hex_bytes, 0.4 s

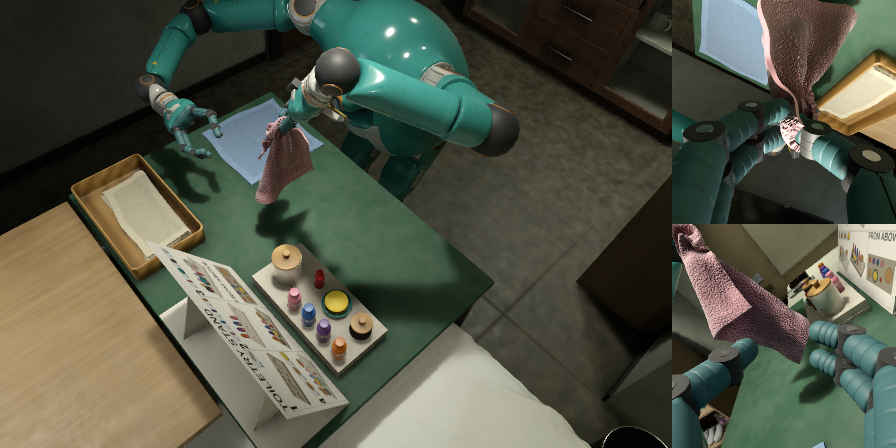R -255 873 853, 72 7 -69, -58 60 -55, 37, tips 0 -28 145, 12 26 146, -12 27 147. L -61 701 757, -38 83 42, -45 23 -86, 0, tips 0 9 146, 12 -4 146, -12 -5 148. Base. Camera 1057, 4 81 58, 100 -5 0

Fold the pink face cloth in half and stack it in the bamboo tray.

83A7507887938B48ADB59800800800800800800800800800800800800800800800FFF800800800800800800800800800800800800
